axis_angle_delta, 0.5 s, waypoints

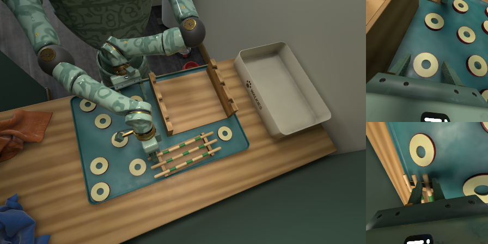R 732 8 837, 49 4 -87, -87 -7 -49, 25. L 482 2 824, 70 9 -71, 12 -99 0, 80. Base. Camera 843 -2 1527, -28 22 -93, 34 93 12

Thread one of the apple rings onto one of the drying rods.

right position: 0.3 0.1 -0.6; rotation: 0.48 -0.69 -0.54 0.1; gripper: 2.0
left position: 0.0 0.0 -0.4; rotation: 0.15 0.43 0.89 0.7; gripper: 7.4
base: 0.0 0.0 0.0
